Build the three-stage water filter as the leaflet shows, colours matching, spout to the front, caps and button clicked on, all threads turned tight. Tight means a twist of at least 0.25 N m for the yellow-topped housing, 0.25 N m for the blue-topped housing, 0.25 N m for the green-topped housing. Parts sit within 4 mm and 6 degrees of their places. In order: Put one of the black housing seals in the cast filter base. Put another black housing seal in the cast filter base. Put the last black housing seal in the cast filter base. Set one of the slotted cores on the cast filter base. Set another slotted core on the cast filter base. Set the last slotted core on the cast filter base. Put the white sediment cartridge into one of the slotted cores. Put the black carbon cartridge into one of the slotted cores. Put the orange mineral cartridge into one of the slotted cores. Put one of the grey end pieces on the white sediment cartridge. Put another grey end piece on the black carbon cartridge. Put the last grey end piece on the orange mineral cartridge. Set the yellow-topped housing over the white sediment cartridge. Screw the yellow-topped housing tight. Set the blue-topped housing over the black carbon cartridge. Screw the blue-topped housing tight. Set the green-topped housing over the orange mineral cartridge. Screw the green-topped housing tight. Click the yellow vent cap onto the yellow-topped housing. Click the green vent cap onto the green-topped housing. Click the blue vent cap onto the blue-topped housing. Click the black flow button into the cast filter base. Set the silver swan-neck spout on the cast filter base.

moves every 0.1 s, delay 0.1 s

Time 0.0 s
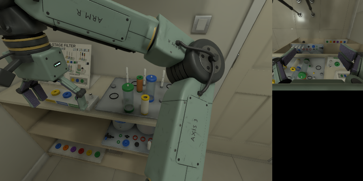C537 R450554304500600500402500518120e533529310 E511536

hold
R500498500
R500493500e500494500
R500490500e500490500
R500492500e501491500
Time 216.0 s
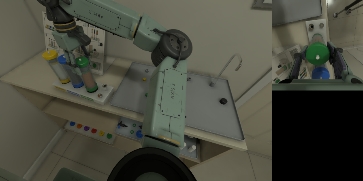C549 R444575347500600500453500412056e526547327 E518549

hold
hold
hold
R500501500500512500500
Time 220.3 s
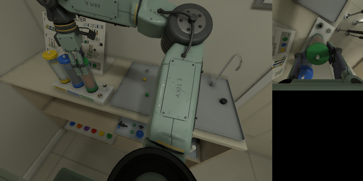C549 R444576347500600500515500401055e528530319 E518549

hold
hold
hold
R500500500500498500500
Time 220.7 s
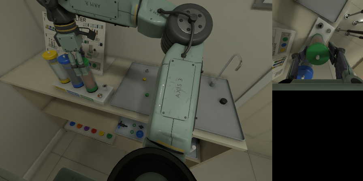C549 R444576347500600500515500401066e528530319 E518549

R500500500500488500500e500516509
R500500499500475500500e499524514
R500501500500460500500
R500501500500450500500
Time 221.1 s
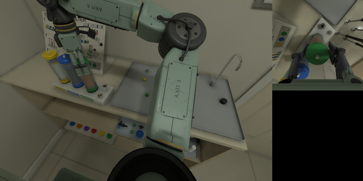C549 R444575347500600500537500407066e528535321 E518549

R500501500500445500500e498512506
R499501500500444500500
R500500500500444500500
R500500500500445500500
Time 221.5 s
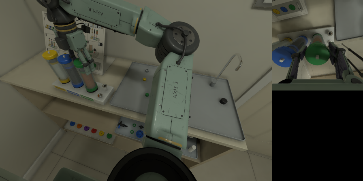C549 R444576347500600500592500460066e527541325 E518549

R500500500500446500500e498508504
R500500500500445500500e500497499
R500500500500444500500
R500500500500445500500e501497498
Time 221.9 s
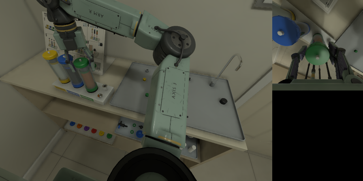C549 R444576347500600500593500536066e527544326 E518549

R500501500500445500500e500500500
R500499500500445500500e501498499
R500500500500444500500e501500500
R500500500500445500500
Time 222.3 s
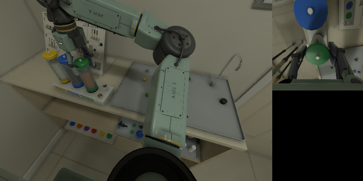C549 R444576347500600500541500591066e526544326 E518549

R500500500500443500500e501498499
R500500500500444500500
R500500500500444500500e501496498
R500501500500445500500e501499499
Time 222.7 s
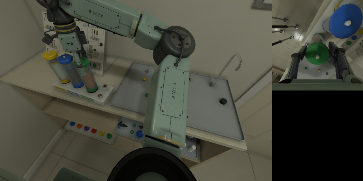C549 R444576347500600500464500593066e526544326 E518549

R500500500500444500500e501498499
R500500500500444500500e500500500
R500500500500445500500
R500500500500444500500e500500500
